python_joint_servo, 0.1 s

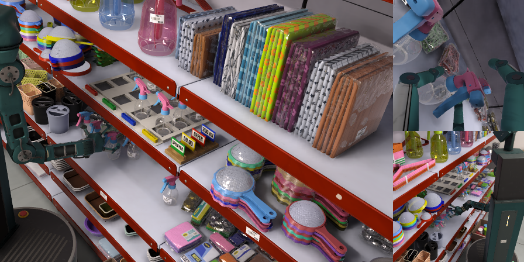R joints -50 -3 84 60 -58 -6, 281 429 109, 37 90 -24, 85 -22 48, 87, tips 0 -41 153, 63 37 152, -35 20 153. Torso joints 529. Base. Camera 940 -1126 1315, -14 82 -56, 96 25 12
arm.servo_j([-0.867, -0.053, 1.471, 1.050, -1.010, -0.097])
arm.gripper.move(0.087)
arm.move_thumb(0.000, -0.041, 0.153)
arm.move_index(0.063, 0.037, 0.152)
arm.move_middle(-0.035, 0.020, 0.153)
torso.move(0.529)
base.move(0.000, 0.000, 0.000)

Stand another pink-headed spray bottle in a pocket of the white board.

arm.servo_j([-0.867, -0.051, 1.470, 1.049, -1.010, -0.096])
arm.gripper.move(0.085)
arm.move_thumb(0.000, -0.037, 0.153)
arm.move_index(0.064, 0.036, 0.152)
arm.move_middle(-0.032, 0.019, 0.153)
